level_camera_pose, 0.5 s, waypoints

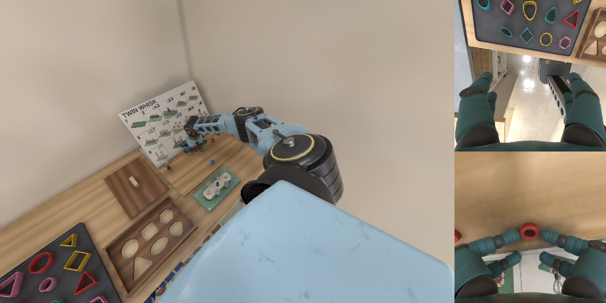R -186 674 586, -17 95 26, -82 0 -57, 26, tips 19 -21 109, 19 21 109, -19 21 109, -19 -21 109. L -430 398 -226, 0 100 0, 56 0 83, 112, tips 19 66 131, 19 -66 131, -19 -66 131, -19 66 131. Base. Head -56 51. Camera 687, 0 77 64, 100 0 0
R453669397483595526418500443026t500500500i500500500m500500500r500500500 L393600193500600500556500583112t500500500i500500500m500500500r500500500 B500500500 E500500

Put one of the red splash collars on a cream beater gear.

R454669397483595526418501443017t500503500i500496499m500491500r500509500 L392600193500600500556500583112 B500500499
